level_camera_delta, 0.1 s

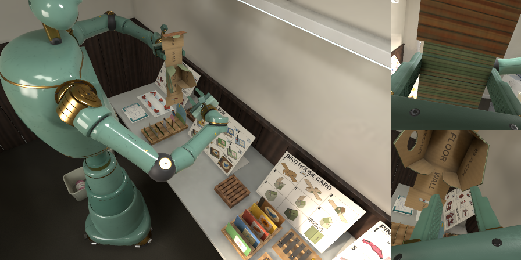R 35 640 827, -44 4 89, 68 -63 37, 38. L -63 518 944, 46 -18 -87, -88 2 -47, 81. Base. Camera 1981, 5 72 69, 100 -6 0

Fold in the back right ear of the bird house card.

R512492506483492533500 L500500501500500500490 B500500500
